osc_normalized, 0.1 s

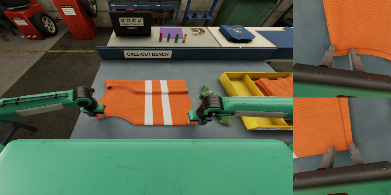R 330 -280 823, 0 0 -100, 0 -100 0, 36. L 376 294 821, 0 1 -100, -1 -100 -1, 36. Base. Head 0 56. Camera 125 0 1397, 56 0 -83, 0 -100 0

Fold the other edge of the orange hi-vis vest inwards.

[0.001, 0.000, -0.004, 0.000, 0.000, 0.000, 0.35, -0.001, -0.001, -0.004, 0.000, 0.000, 0.000, 0.35, 0.000, 0.000, 0.000, 0.000, 0.000]
